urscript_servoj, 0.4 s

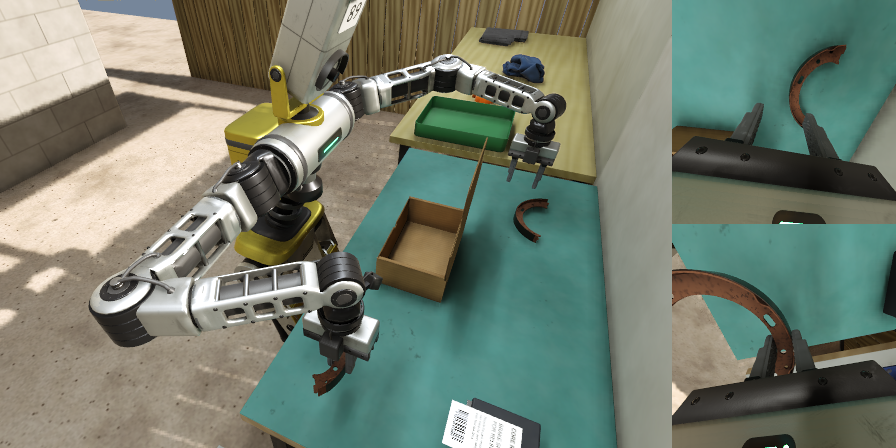R joints 112 92 -106 125 -87 95 -57, 313 -379 134, 0 0 -100, 100 1 0, 23. L joints 103 46 -107 69 101 -86 -74, 539 335 130, -1 0 -100, 100 -9 -1, 56. Torso joints 422. Base. Camera 463 -699 745, -33 68 -65, 90 43 -1
servoj([1.9524, 1.6001, -1.8440, 2.1822, -1.5225, 1.6643, -0.9902]) # right
rq_move(202) # right
servoj([1.7898, 0.8054, -1.8708, 1.2125, 1.7697, -1.4996, -1.2870]) # left
rq_move(125) # left
set_torso([0.422])
set_base([0.000, 0.000, 0.0000])

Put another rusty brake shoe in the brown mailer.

servoj([1.9734, 1.4392, -1.8702, 2.3238, -1.4661, 1.6051, -1.4727]) # right
rq_move(255) # right
servoj([1.6910, 0.7236, -1.8589, 1.0331, 1.7575, -1.4393, -1.3750]) # left
set_base([0.000, 0.000, -0.0003])
